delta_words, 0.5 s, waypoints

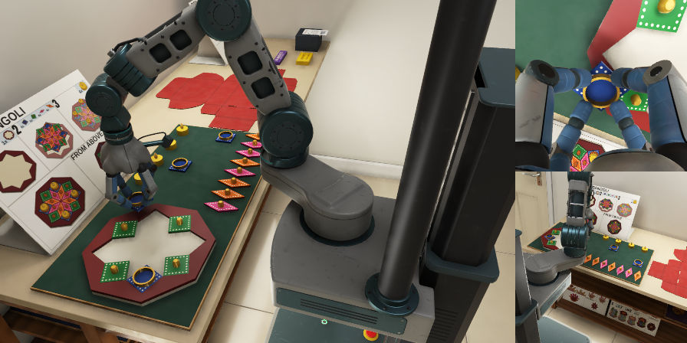R -311 592 728, 0 100 0, -53 0 -85, 38, tips 0 -28 157, 28 0 157, 0 29 157, -28 0 157. Base. Camera 665, -2 59 81, 100 4 0

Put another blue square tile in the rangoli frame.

R left 34 down 4 near 108 cw 5 close 14t500509497i486500494m500487495r514500495 B500500500
